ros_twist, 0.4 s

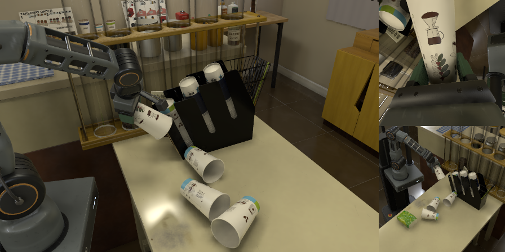R 316 249 1138, -6 48 -87, -35 -83 -44, 58. Base. Camera 394 -539 1567, 10 84 -54, 99 -14 -3

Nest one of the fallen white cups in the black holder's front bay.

twist: {linear: {x: 0.059, y: 0.145, z: 0.127}, angular: {x: 0.21, y: 0.68, z: -0.20}}
gripper: {position: 0.055}
cmd_vel: {linear: {x: 0.000, y: 0.000}, angular: {z: 0.000}}
